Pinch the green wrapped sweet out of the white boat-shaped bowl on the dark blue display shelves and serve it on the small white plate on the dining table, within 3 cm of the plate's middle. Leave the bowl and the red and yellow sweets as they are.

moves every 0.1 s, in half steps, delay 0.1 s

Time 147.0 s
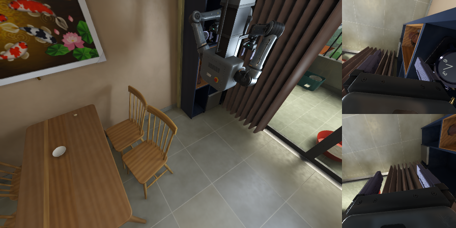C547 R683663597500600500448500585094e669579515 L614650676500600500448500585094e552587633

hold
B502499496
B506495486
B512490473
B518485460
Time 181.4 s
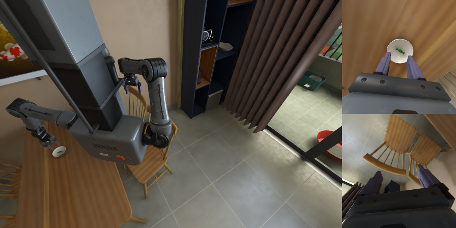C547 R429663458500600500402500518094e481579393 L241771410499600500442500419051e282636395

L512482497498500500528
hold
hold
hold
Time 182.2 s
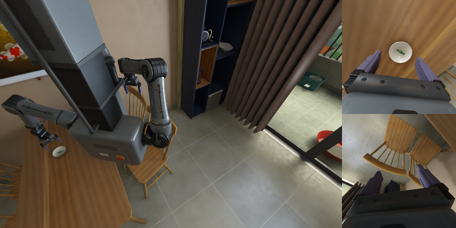C547 R429663458500600500402500518094e481579393 L244766409499600500442499419094e284631394

hold
hold
hold
hold
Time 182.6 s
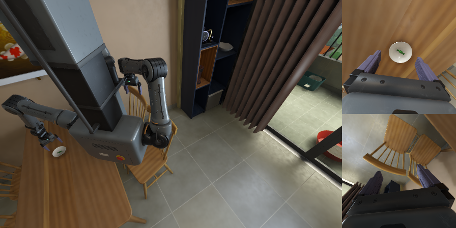C547 R429663458500600500402500518094e481579393 L244766409499600500442499419094e284631394

done
